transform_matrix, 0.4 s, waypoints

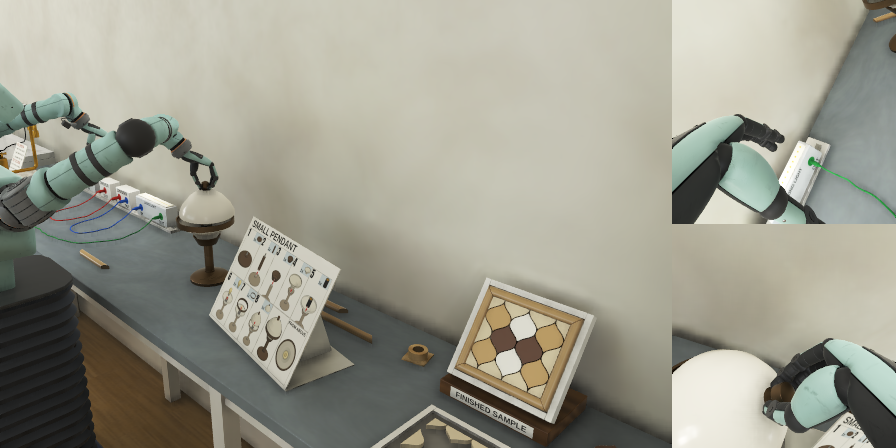R 540 -238 303, -1 -6 -100, 83 -56 3, 11, tips 13 28 104, 18 52 104, 3 52 105. L 470 289 315, 0 0 -100, -92 40 -1, 81, tips 12 10 103, 18 -89 104, 4 -89 105. Base. Camera -419 -1788 845, 65 67 -35, 72 -70 0
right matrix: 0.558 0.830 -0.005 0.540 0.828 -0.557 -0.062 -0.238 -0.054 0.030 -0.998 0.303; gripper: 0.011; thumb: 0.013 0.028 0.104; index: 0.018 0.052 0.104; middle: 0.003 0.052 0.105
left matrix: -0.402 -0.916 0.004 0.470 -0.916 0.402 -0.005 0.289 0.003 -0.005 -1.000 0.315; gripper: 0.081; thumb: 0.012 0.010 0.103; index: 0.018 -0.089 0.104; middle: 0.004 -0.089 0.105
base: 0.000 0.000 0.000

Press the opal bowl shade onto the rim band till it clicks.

right matrix: 0.559 0.829 -0.010 0.536 0.826 -0.558 -0.085 -0.231 -0.077 0.039 -0.996 0.301; gripper: 0.000; thumb: 0.014 0.042 0.099; index: 0.017 0.041 0.100; middle: 0.004 0.045 0.102
left matrix: -0.402 -0.916 0.004 0.470 -0.916 0.402 -0.007 0.290 0.004 -0.006 -1.000 0.314; index: 0.018 -0.089 0.105
